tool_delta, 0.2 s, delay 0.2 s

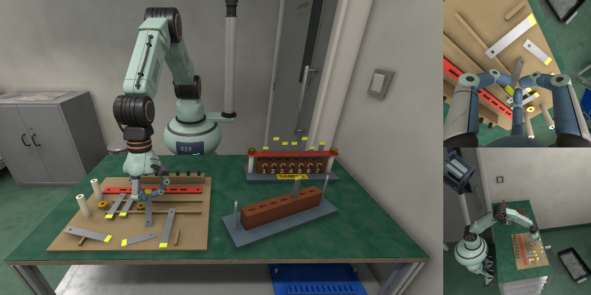R -213 401 446, -1 99 -13, -91 -7 -42, 17, tips 0 -19 133, 10 6 130, -16 10 133. Base. Camera 493, 0 47 88, 100 0 0

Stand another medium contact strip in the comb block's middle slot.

R504499491498500494485t500504497i499499499m503493496 B500500500
